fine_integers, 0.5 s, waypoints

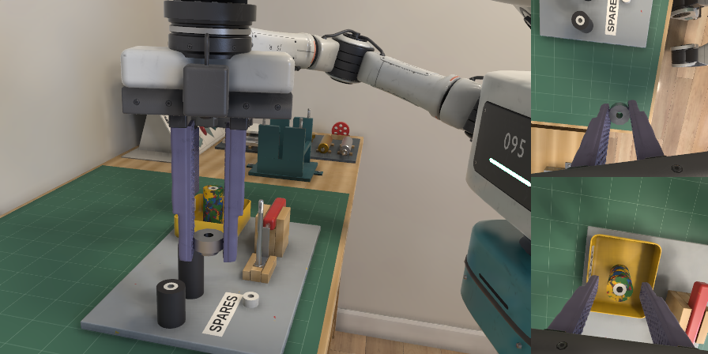R 521 -288 90, 0 0 -100, -97 23 0, 60. L 487 155 198, 0 0 -100, -100 -2 0, 26. Camera 450 552 393, -3 -95 -31, -100 1 4
52142,-28784,9047,-19492,24633,13,6004,48725,15530,19841,-22423,21975,-5,2618

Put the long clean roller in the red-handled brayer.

52597,-20162,12559,-19491,24640,26,6004,48719,15546,19852,-22424,21975,-11,1620
